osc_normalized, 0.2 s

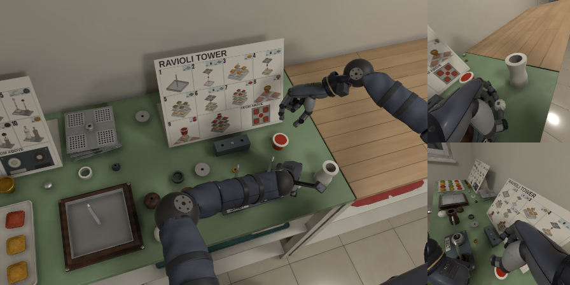R 601 -201 207, -29 35 -89, 77 64 0, 16, tips 15 25 124, 15 69 126, 6 43 74, -10 40 66, -21 39 59. L 466 -210 21, -20 -26 -94, -79 61 0, 12, tips 18 -27 106, 18 -65 108, 6 -44 70, -10 -40 62, -21 -40 56. Base. Camera 158 266 1015, 46 -24 -85, -35 -93 7

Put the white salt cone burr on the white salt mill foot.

[0.000, 0.000, 0.000, 0.000, 0.000, 0.000, 0.69, 0.000, 0.000, 0.000, 0.000, 0.000, 0.000, 0.000, 0.000, 0.000, 0.000, 0.000, 0.000, 0.000, 0.000, 0.000, -0.017, -0.038, 0.205, 0.011, 0.006, -0.045, 1.00, 0.000, 0.000, 0.000, 0.000, 0.000, 0.000, 0.000, 0.000, -0.012, 0.000, 0.000, -0.011, -0.003, 0.003, -0.007, 0.000, 0.000, 0.000]
